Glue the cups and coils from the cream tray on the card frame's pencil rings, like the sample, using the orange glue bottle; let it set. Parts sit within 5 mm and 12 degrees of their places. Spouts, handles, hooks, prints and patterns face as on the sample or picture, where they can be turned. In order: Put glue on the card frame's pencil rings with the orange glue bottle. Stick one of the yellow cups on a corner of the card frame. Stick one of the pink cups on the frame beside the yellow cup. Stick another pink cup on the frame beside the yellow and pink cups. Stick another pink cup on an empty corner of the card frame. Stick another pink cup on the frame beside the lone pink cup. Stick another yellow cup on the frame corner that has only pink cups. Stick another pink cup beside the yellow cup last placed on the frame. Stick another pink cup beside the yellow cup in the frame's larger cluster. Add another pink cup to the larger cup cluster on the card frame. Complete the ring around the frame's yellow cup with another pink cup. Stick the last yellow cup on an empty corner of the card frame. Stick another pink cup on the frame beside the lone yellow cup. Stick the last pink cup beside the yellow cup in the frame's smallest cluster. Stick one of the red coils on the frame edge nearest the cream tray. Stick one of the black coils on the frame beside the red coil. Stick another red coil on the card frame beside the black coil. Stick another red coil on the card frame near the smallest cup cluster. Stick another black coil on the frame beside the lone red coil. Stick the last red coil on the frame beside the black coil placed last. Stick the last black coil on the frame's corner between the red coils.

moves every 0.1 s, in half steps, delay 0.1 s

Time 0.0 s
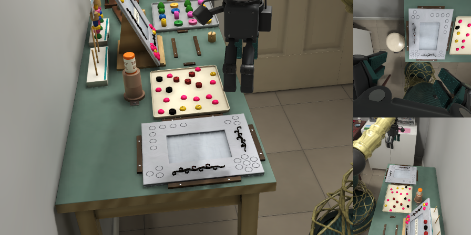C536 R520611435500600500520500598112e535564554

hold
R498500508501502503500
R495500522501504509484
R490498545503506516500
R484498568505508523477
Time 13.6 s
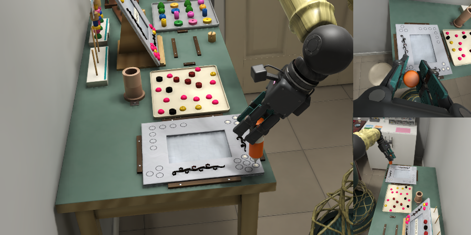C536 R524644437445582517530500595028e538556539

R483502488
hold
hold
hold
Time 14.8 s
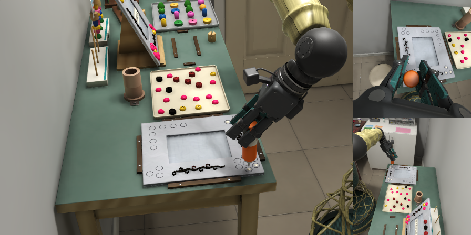C536 R521644437445582517530500595028e538557540

R499510523
R499514510
R500512500
R501502498
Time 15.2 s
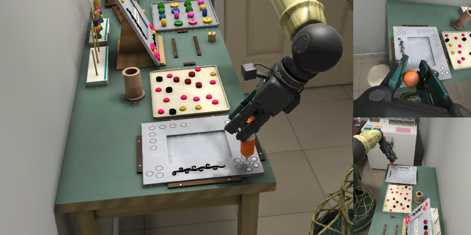C536 R521646440445582517530500595028e537558543

R497490501
R492482506
R482488509
R475498513
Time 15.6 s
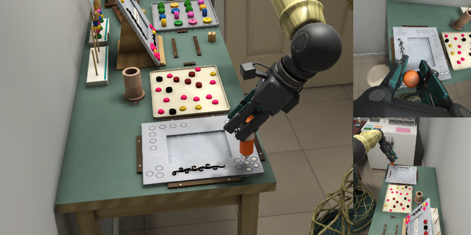C536 R519644441445582517530500595028e538557545

R480510508
R491514503
R497510501
R500502500
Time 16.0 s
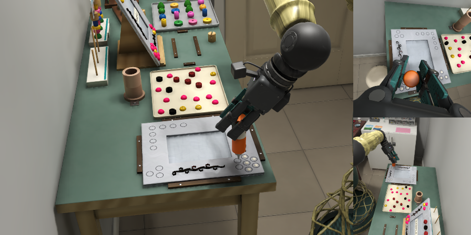C536 R516646443445582517530500595028e537559546

R501490496
R501482490
R501486479
R503498472
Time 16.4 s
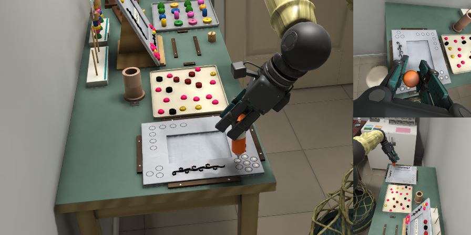C536 R516644441445582517530500595028e537558544

R503512478
R502516488
R501510498
R500502500
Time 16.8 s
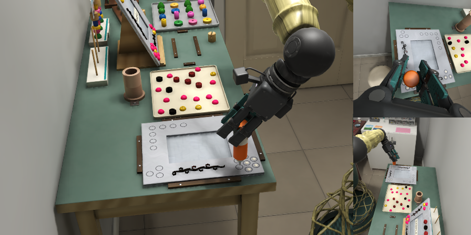C536 R516646437445582517530500595028e537559540

R496488499
R485478499
R459480497
R430488494e487518506
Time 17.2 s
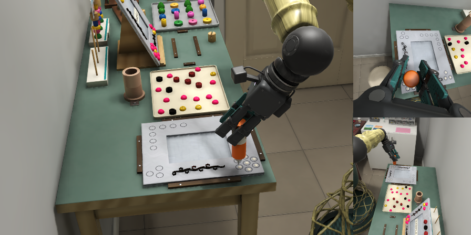C536 R514643437445582517530500595028e537558541

R408494493e482526505
R396498491e479528499
R394498491
R394500491
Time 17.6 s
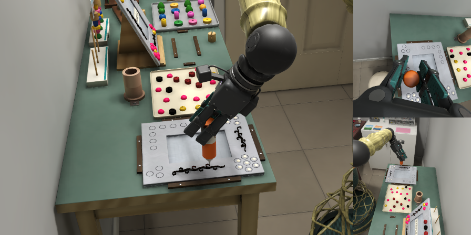C536 R494642435446582517530500595028e533564541

R402504491
R416508492
R447516493
R478522497
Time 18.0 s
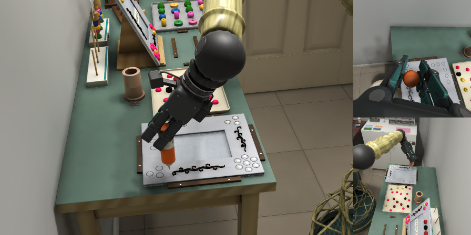C536 R474643434446582518530500595028e529570538

R494516500
R500502500
R501490503
R501482511
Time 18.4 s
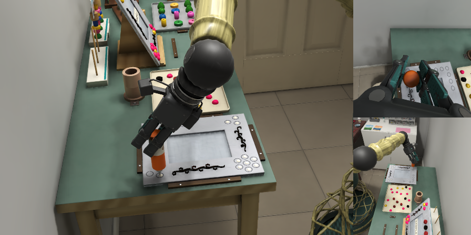C536 R473646434445582517530500595028e529570539

R499486523
R498496531
R499502523
hold
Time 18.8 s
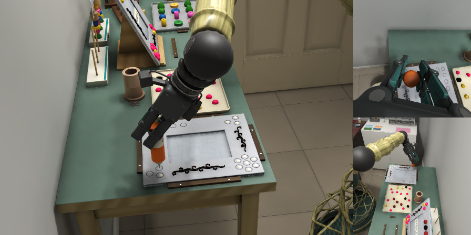C536 R472644439445582517530500595028e530569543

hold
hold
R499508502
R499514504
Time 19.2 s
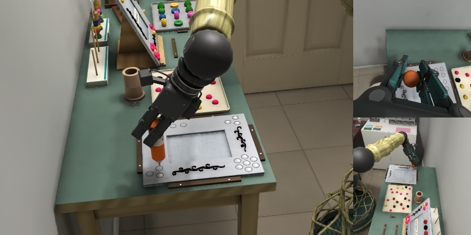C536 R473644439445582517530500595028e530569543

R499512502
R500500500
R497488497
R490482492
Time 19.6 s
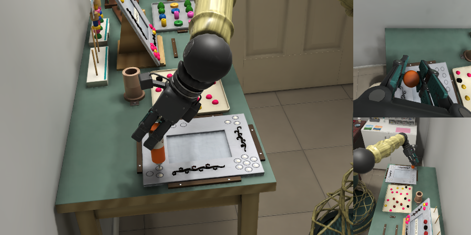C536 R472646439445582517530500595028e529570543

R480488483
R474500477
R479510481
R490514491e490516491
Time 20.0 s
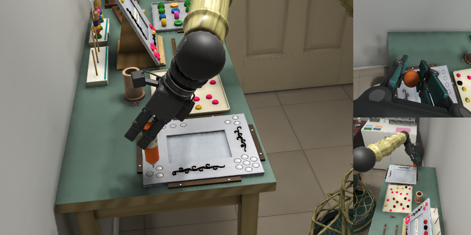C536 R468644436445582517530500595028e528571539

R498510499
R501502503
R503488505
R501476515
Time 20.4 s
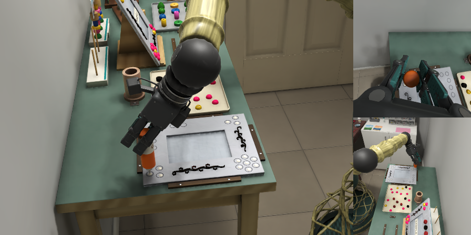C536 R467646435445582517530500595028e528572540

R502478545
R505488575
R504498590
R504504585
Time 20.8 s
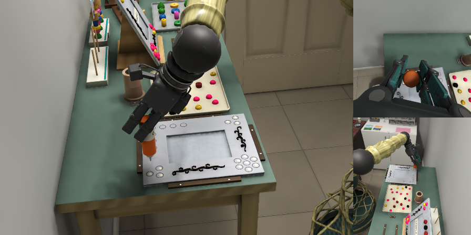C536 R468642447445582517530500595028e531569553

R502516558
R501522528
R502518507
R502504501
